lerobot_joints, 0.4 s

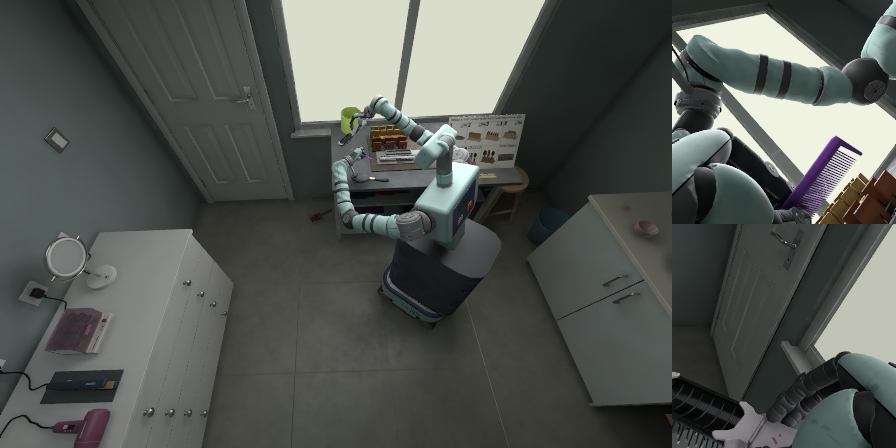R joints 87 44 -22 82 88 -113 89, 692 -159 1015, 6 33 -94, 99 -15 1, 23, tips 13 20 105, 18 53 105, 3 58 105. L joints 74 24 -32 74 137 -61 -46, 583 -103 931, -5 -78 -63, 1 63 -78, 0, tips 13 -31 104, 17 -42 105, 3 -42 105. Torso joints 123. Base. Camera -66 907 1996, 38 -43 -82, -78 -62 -4
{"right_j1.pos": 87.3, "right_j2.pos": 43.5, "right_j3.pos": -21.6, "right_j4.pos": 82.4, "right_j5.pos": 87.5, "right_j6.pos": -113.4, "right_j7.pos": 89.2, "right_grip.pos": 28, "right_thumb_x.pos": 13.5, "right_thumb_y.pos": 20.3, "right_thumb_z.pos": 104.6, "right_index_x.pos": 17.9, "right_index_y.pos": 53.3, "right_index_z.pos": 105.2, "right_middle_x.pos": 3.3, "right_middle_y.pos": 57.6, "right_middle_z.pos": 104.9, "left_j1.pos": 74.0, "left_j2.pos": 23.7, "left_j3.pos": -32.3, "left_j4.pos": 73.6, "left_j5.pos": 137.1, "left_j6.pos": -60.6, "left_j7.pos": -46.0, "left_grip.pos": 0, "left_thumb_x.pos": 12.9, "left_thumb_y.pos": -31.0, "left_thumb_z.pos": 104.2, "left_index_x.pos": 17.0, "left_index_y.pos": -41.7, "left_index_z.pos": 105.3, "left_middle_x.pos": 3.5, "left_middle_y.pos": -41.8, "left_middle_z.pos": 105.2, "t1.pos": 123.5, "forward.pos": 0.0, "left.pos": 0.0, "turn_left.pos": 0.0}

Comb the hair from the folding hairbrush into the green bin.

{"right_j1.pos": 87.3, "right_j2.pos": 43.5, "right_j3.pos": -21.6, "right_j4.pos": 82.5, "right_j5.pos": 87.6, "right_j6.pos": -113.5, "right_j7.pos": 89.3, "right_grip.pos": 9, "right_thumb_x.pos": 12.5, "right_thumb_y.pos": 34.2, "right_thumb_z.pos": 101.6, "right_index_x.pos": 17.7, "right_index_y.pos": 48.4, "right_index_z.pos": 103.7, "right_middle_x.pos": 3.8, "right_middle_y.pos": 48.9, "right_middle_z.pos": 101.5, "left_j1.pos": 73.3, "left_j2.pos": 28.0, "left_j3.pos": -33.9, "left_j4.pos": 77.8, "left_j5.pos": 135.8, "left_j6.pos": -57.3, "left_j7.pos": -43.0, "left_grip.pos": 0, "left_thumb_x.pos": 12.8, "left_thumb_y.pos": -43.0, "left_thumb_z.pos": 99.2, "left_index_x.pos": 17.0, "left_index_y.pos": -34.7, "left_index_z.pos": 102.3, "left_middle_x.pos": 3.5, "left_middle_y.pos": -38.8, "left_middle_z.pos": 103.2, "t1.pos": 123.5, "forward.pos": 0.0, "left.pos": 0.0, "turn_left.pos": 0.0}
